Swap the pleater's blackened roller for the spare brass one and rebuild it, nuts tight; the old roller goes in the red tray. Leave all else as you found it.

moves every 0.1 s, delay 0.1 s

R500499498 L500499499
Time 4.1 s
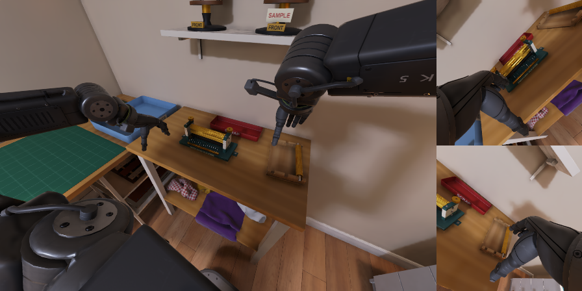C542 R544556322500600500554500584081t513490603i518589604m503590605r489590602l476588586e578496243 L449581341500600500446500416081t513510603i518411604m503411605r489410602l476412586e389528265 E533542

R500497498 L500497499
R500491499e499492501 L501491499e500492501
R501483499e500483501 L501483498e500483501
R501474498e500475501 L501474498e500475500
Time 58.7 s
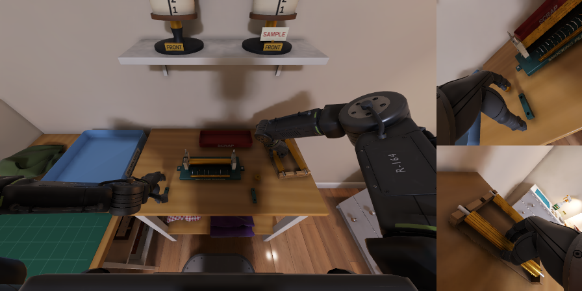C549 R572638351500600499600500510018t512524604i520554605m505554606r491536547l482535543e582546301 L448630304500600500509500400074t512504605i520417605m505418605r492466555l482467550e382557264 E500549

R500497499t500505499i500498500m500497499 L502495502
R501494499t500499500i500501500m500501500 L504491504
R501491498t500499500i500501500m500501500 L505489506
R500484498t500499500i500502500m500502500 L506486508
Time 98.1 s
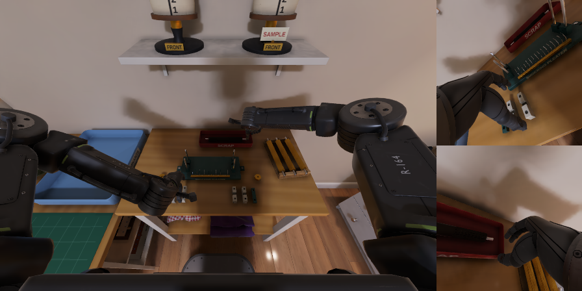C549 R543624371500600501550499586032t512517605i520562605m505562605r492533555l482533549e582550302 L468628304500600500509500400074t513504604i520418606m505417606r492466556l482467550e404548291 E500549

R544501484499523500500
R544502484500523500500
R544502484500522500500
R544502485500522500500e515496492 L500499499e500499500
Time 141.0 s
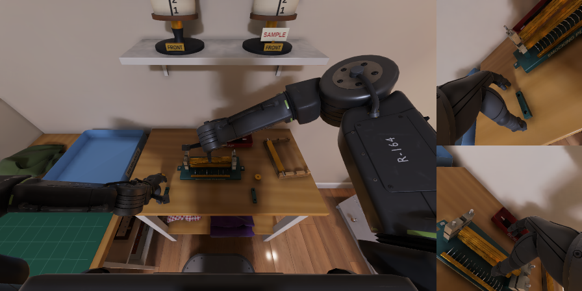C549 R495612337500600500496500600075t513496605i520583606m505582606r492534555l482533550e562532304 L448634305500600500510500400075t513504604i520417605m505417605r492467556l482467550e383558266 E500549

hold
R501502499t500505500i500495500m500495500
R501507499t500511500i500490500m500489500e501510502
R501512499t500511500i500489500m500489500e503515503
R501515499500499500500t500511500i500490500m500488500e502521504
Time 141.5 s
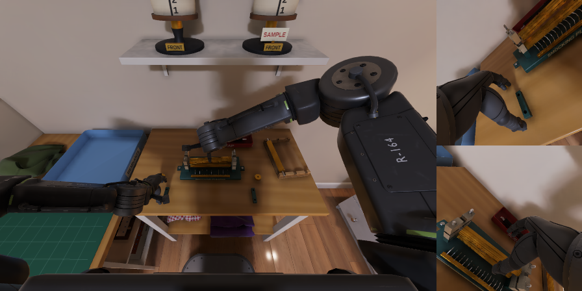C549 R495613337500600500496500600064t513501605i520577606m505577606r492534555l482533550e563533304 L448635305500600500510500400075t513504604i520417605m505417605r492467556l482467550e383558266 E500549

R501516499t500510500i500490500m500495500
R502517499t500504500i500496500m500495500
R502518499t500503500i500496500m500496500
R501519499t500502499i499497499m500497499
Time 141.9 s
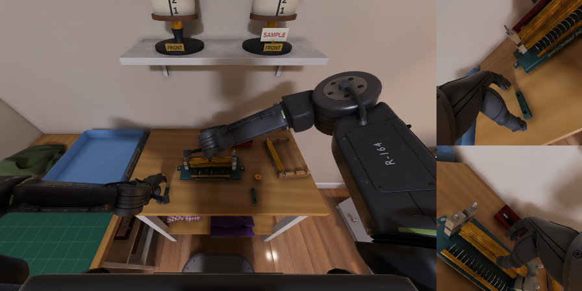C549 R495619337500600500495500600042t513513605i520566606m505567606r492534555l482533550e563539305 L448635305500600500510500400075t513504604i520417605m505417605r492467556l482467550e383558266 E500549

R501519499t501518496i499489498m500491497r500500499l500500499
R501518499t500502500i500498500m500498500r500500501l500500501
R501514498i500503501m500501501e500515501
Rr500500501
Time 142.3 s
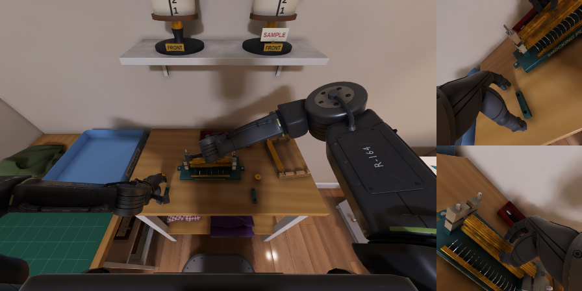C549 R495625337500600500495500600024t514522603i520559605m505560604r492534555l482533549e562544306 L448635305500600500510500400075t513504604i520417605m505417605r492467556l482467550e383558266 E500549

R501503499m500502500
hold
hold
hold
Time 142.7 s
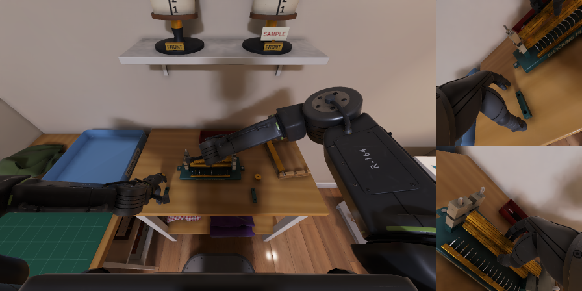C549 R495627337500600500495500600036t513516605i520564606m505563605r492534556l482533550e562546306 L448634305500600500510500400075t513504604i520417605m505417605r492467556l482467550e383558266 E500549

Rt500506500i500494500m500495500
hold
Rt500506500i500493500
Rt500505500i500493500m500495500 L501499499
Rt500504500i500493500
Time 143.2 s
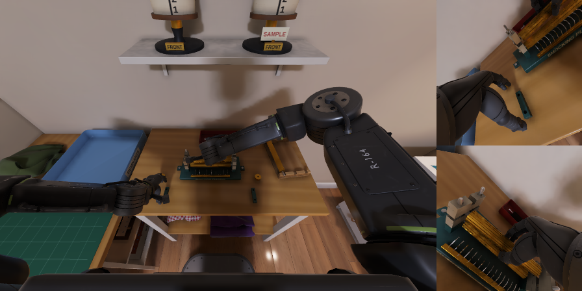C549 R495627337500600500495500600024t513522605i520557606m505558605r492534556l482533550e562547306 L448634305500600500510500400075t513504604i520417605m505417605r492467556l482467550e383558266 E500549

Rt499504500i500498499m500495500
Rt500503499i500495499m500499500
Rt501511496i499492497m500496498r500500498l501500498
Rt502518493i498488496m500492496
Rt502520493i498487496m500491496r500500497l501500498
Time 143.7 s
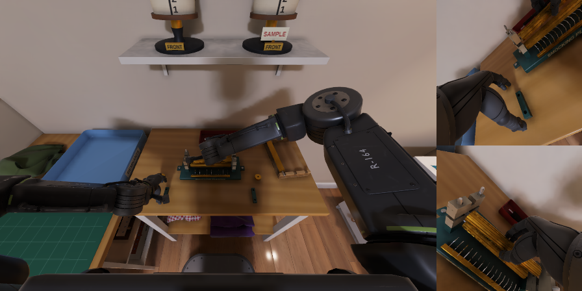C549 R495627337500600500495500600019t513524604i520555606m505556605r492534555l482533550e562547306 L448634305500600500510500400075t513504604i520417605m505417605r492467556l482467550e383558266 E500549

R500498499501501500500l501500498
R500497499501503500500r500500498
R500497499501504500500r500500498l500500498
R500497499500504500500r500500498l500500498
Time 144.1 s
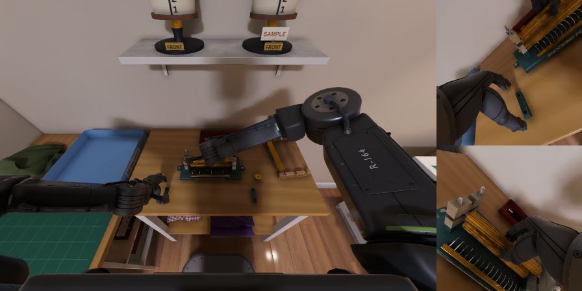C549 R495627337501600500497500600017t513525604i520554606m505555605r492534552l483533547e562547306 L448634305500600500510500400075t513504604i520417605m505417605r492467556l482467550e383558266 E500549

R500497499500503501500
Rr500500498l500500498
R501497499500501500500
hold
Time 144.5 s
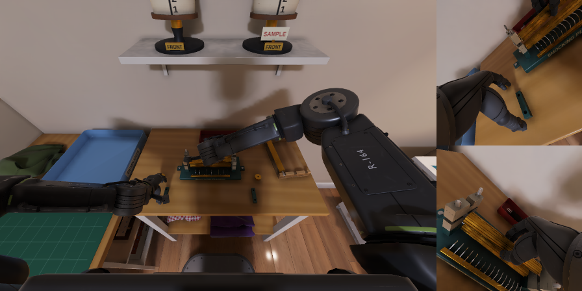C549 R495627337500600500500500600017t512525604i520554606m506555605r492534550l482533545e561547306 L448634305500600500510500400075t513504604i520417605m505417605r492467556l482467550e383558266 E500549

Rt503520493r500501498l500501499
hold
hold
hold
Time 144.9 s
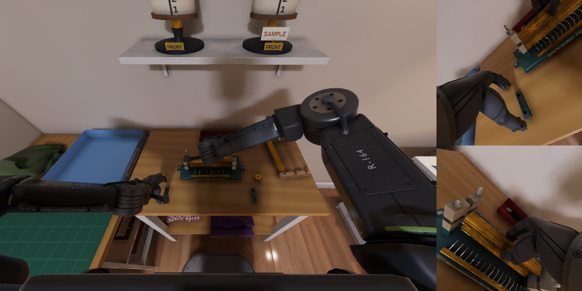C549 R495627337500600500501500600017t512525604i520554606m506555605r492535548l482534544e561547306 L448634305500600500510500400075t513504604i520417605m505417605r492467556l482467550e383558266 E500549

Rt504520493r499501499l500501499
R501496499
R501493499
R501492499
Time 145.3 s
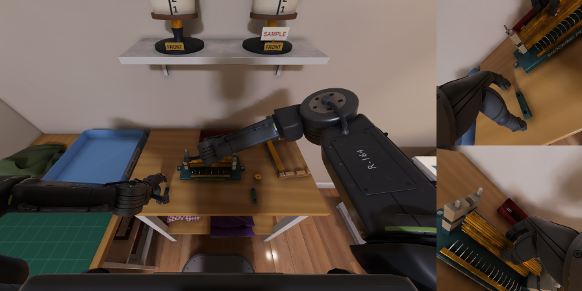C549 R495627337500600500501500600017t513525604i520554606m506555605r491535547l482535543e561547306 L448634305500600500510500400075t513504604i520417605m505417605r492467556l482467550e383558266 E500549

hold
hold
R501495498
hold
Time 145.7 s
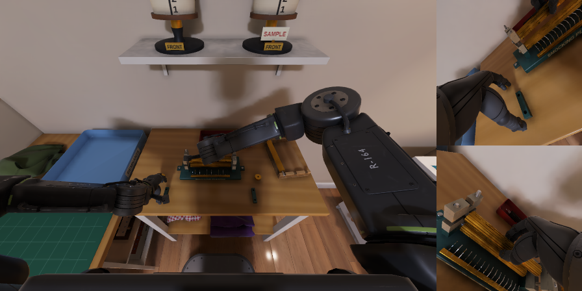C549 R495626337500600500501500600017t513525604i520554606m506555605r491536547l482535543e562546306 L448634305500600500510500400075t513504604i520417605m505417605r492467556l482467550e383558266 E500549

hold
hold
hold
hold
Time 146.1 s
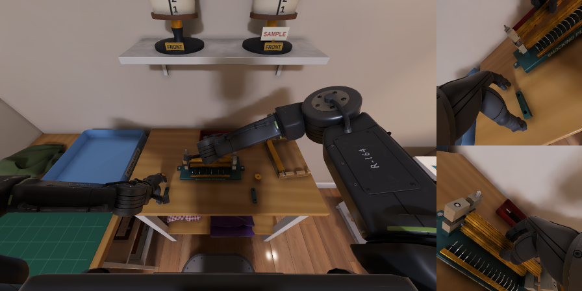C549 R495625337500600500501500600017t513525604i520554606m506555605r491536547l482535543e562546306 L448634305500600500510500400075t513504604i520417605m505417605r492467556l482467550e383558266 E500549

R501500500
R501503500
R501505500
R501505499
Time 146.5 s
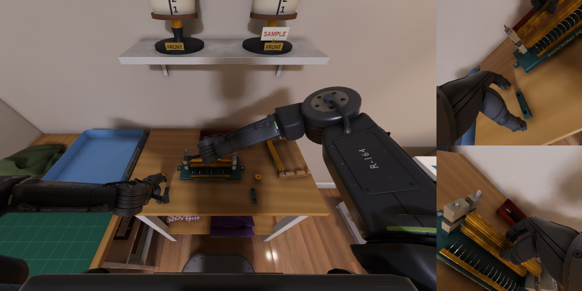C549 R495627337501600500501500600017t514525604i520554606m506555605r491536547l482535543e561547306 L448634305500600500510500400075t513504604i520417605m505417605r492467556l482467550e383558266 E500549

R501505499
R501504498
R501502498
hold
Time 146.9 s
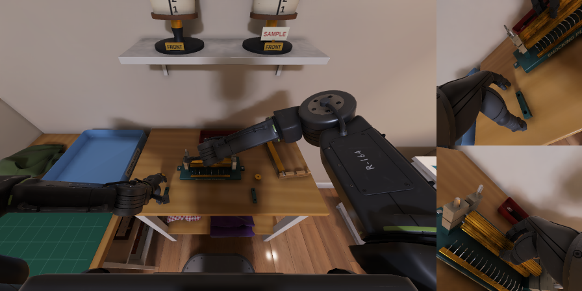C549 R495629337501600500501500600017t514525604i520554606m506555605r491536547l482535543e561549306 L448634305500600500510500400075t513504604i520417605m505417605r492467556l482467550e383558266 E500549

hold
hold
R500499499t501510497i499494498m500496498
R500497499t500499500i500499500m500499500
R501495499i500501500m500501500
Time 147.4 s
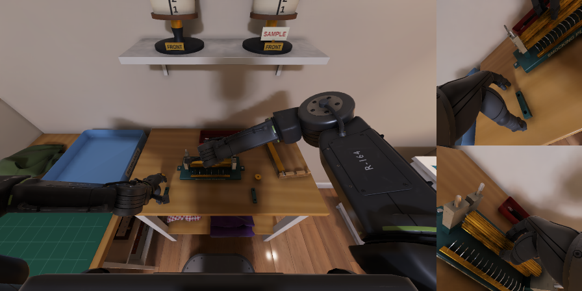C549 R495630337500600500501500600018t514524604i520554606m506555605r491536547l482535543e561549306 L448634305500600500510500400075t513504604i520417605m505417605r492467556l482467550e383558266 E500549

R501491499t500499500i500502500m500502500
R501485499t500499500i500502500m500502500
R501476499t500499500i500502500m500503500e503484499
R501464499t500493500i500508499m500508500r500500502l500499503e504476498
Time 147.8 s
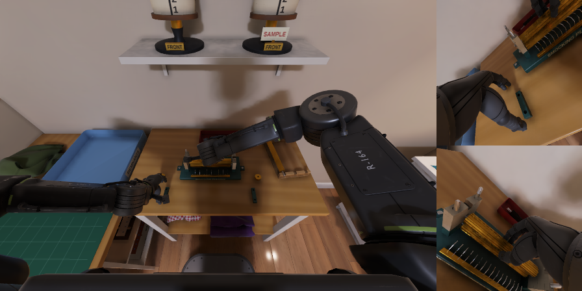C549 R495627337500600500501500600023t513522605i520556606m506557605r491536547l482535543e562548306 L448634305500600500510500400075t513504604i520417605m505417605r492467556l482467550e383558266 E500549

R503454499500502500500m500506500r500499503e508469496
R513459501500507500500r500498504l500499505e513473495
R525471503500512500500t499498500i500501500r500499504e515474494
R535484505500517500500r500500503e513473493
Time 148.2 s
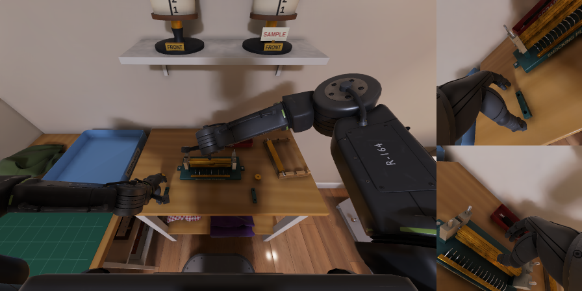C549 R496614337500600500504500600036t513516605i520564605m506563605r491534550l481534546e564539305 L448634305500600500510500400075t513504604i520417605m505417605r492467556l482467550e383558266 E500549

R542493507500521500500r500501503l500500501e509474493
R545498508500523500500r500500502l501500501e509477493
R547499508500524500500r500500502e507480493
R547499507500523500500e511485493
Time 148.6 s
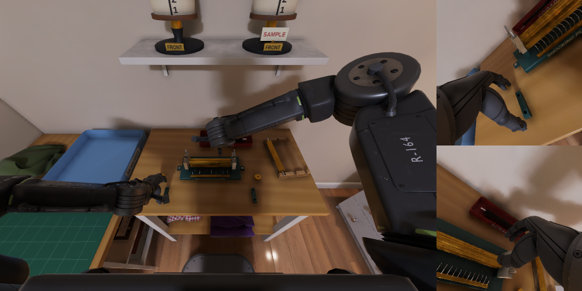C549 R509610340500600500526500597036t512515605i520563605m506564605r491534554l482534549e568530303 L448634305500600500510500400075t513504604i520417605m505417605r492467556l482467550e383558266 E500549

R547499507500523499500l500499501
R547499507500523499500e515495495
R546500507500523499500e510493495
R546501508500524500500e510493495
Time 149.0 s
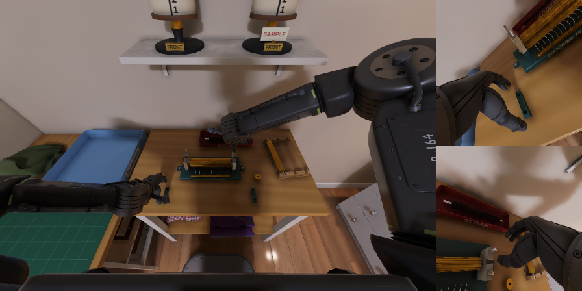C549 R525610343500600500552500586036t512515605i520563605m506564605r491534555l482533550e573526301 L448634305500600500510500400075t513504604i520417605m505417605r492467556l482467550e383558266 E500549

R545503507500524500500e511499496
R544507507500523500500e513506498
R543512507500523499500e512511500
R542516507500523499500e511513501
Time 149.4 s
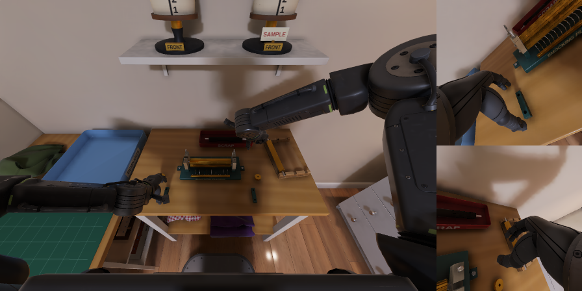C549 R540611345500600500574500568036t512515605i520563605m506564605r491534555l482533550e578525299 L448634305500600500510500400075t513504604i520417605m505417605r492467556l482467550e383558266 E500549

R541519506500523499500
R541520506500523500500
R541521506500523500500
R541521506501523500500
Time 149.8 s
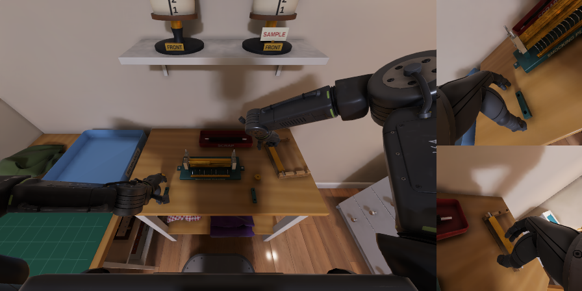C549 R555618348500600500589500545036t512515605i520563605m506564605r491534555l482533550e582530299 L448634305500600500510500400075t513504604i520417605m505417605r492467556l482467550e383558266 E500549

R540521506501523499500
R533518505501519499500e504518502
R525513503500515500500e501512502
R515507501
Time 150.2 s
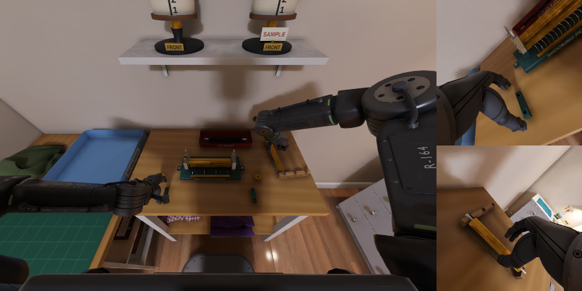C549 R568625350500600500598500519036t512515605i520563605m506564605r491534555l482533550e585537300 L448634305500600500510500400075t513504604i520417605m505417605r492467556l482467550e383558266 E500549

R507503500500504500500
hold
hold
hold
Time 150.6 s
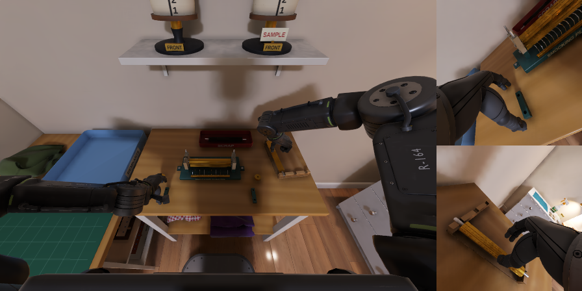C549 R572627351500600500599500511036t512515605i520563605m506564605r491534555l482533550e585539300 L448635305500600500510500400075t513504604i520417605m505417605r492467556l482467550e383558266 E500549

R501507500500501500500
R501514500501502500500
R500521500
R500523500500502500500
